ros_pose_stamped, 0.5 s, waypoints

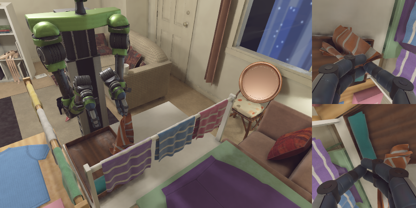R 534 -176 297, 48 0 -88, -85 25 -47, 0, tips 0 -4 145, 12 4 147, -12 4 147. L 532 -9 297, 48 0 -88, 87 6 48, 0, tips 0 8 146, 12 -5 147, -12 -4 147. Base. Camera 1304 -410 1004, -63 50 -59, 60 80 5
right_pose: {position: {x: 0.5336, y: -0.1757, z: 0.2973}, orientation: {x: -0.594, y: 0.765, z: -0.152, w: 0.197}}
right_gripper: {position: 0.0000}
right_thumb: {thumb_x: 0.0000, thumb_y: -0.0042, thumb_z: 0.1453}
right_index: {index_x: 0.0115, index_y: 0.0037, index_z: 0.1466}
right_middle: {middle_x: -0.0115, middle_y: 0.0036, middle_z: 0.1467}
left_pose: {position: {x: 0.5324, y: -0.0093, z: 0.2972}, orientation: {x: 0.664, y: 0.705, z: 0.171, w: 0.180}}
left_gripper: {position: 0.0000}
left_thumb: {thumb_x: 0.0000, thumb_y: 0.0076, thumb_z: 0.1456}
left_index: {index_x: 0.0115, index_y: -0.0046, index_z: 0.1466}
left_middle: {middle_x: -0.0115, middle_y: -0.0036, middle_z: 0.1472}
base: {forward: 0.0000, left: 0.0000, turn_left: 0.000}

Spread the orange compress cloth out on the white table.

right_pose: {position: {x: 0.5807, y: -0.1387, z: 0.3722}, orientation: {x: -0.591, y: 0.735, z: -0.207, w: 0.260}}
right_thumb: {thumb_x: 0.0000, thumb_y: -0.0023, thumb_z: 0.1437}
right_index: {index_x: 0.0115, index_y: 0.0018, index_z: 0.1461}
right_middle: {middle_x: -0.0115, middle_y: 0.0020, middle_z: 0.1452}
left_pose: {position: {x: 0.5798, y: 0.0283, z: 0.3730}, orientation: {x: 0.632, y: 0.700, z: 0.225, w: 0.246}}
left_thumb: {thumb_x: 0.0000, thumb_y: -0.0154, thumb_z: 0.1329}
left_index: {index_x: 0.0115, index_y: 0.0129, index_z: 0.1375}
left_middle: {middle_x: -0.0115, middle_y: 0.0142, middle_z: 0.1379}
base: {forward: 0.0001, left: 0.0000, turn_left: 0.000}
